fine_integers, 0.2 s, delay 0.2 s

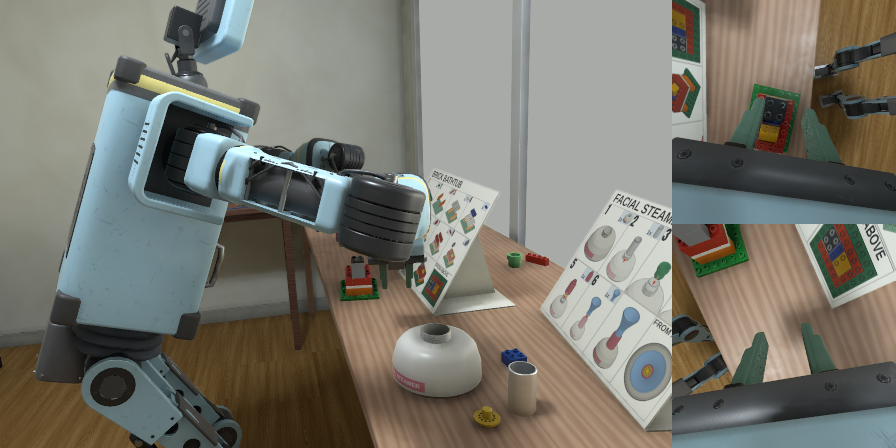R 432 -211 95, 22 36 -91, 86 -50 1, 39. L 429 -20 142, -15 -34 -93, -90 44 -1, 44. Base. Camera -101 -1084 478, 41 88 -24, 90 -43 -7
43216,-21063,9492,-24958,-14353,-5620,3912,42915,-1958,14245,14854,-23818,3010,4354,0,0,0

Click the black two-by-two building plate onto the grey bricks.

43207,-21037,9487,-24965,-14371,-5594,3912,40848,2664,19062,14771,-23885,2946,7938,16,-3,1
